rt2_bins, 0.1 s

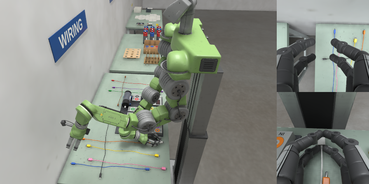R 117 41 827, -92 -9 -38, -10 100 0, 0, tips 18 -6 147, 18 6 147, -18 7 147, -18 -14 148. L 566 336 1123, 41 0 -91, 0 -100 0, 29, tips 18 23 147, 18 -23 147, -18 -23 147, -18 23 147. Base. Camera 184 959 1925, 7 -80 -59, -100 -8 0

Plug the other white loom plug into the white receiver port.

0 127 128 128 129 121 128 255 128 128 128 128 128 128 128 128 128 128 128 128 128 128 128 128 128 128 195 128 128 128 128 128 128 128 128 128 128 128 128 128 128 128
